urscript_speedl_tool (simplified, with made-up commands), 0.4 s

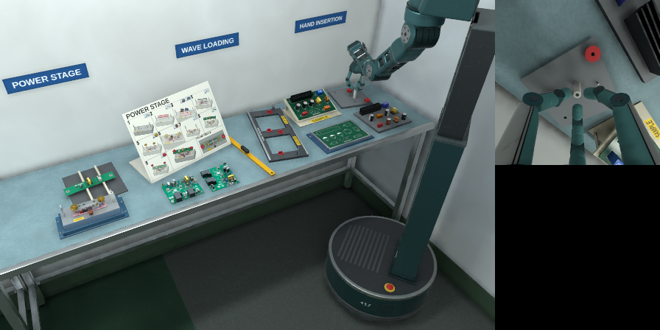R 558 1069 1985, 0 100 0, -68 0 -73, 24, tips 0 -20 152, 17 10 153, -18 10 153. Base. Camera 1145, 0 62 78, 100 1 0

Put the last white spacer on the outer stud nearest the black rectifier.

speedl(in_tool([-0.001, -0.001, 0.044, 0.00, 0.00, 0.00]), a=5)
rq_move(214)
set_thumb([0.000, 0.000, 0.000])
set_index([0.000, 0.000, 0.000])
set_middle([0.000, 0.000, 0.000])
set_base([0.000, 0.000, 0.000])
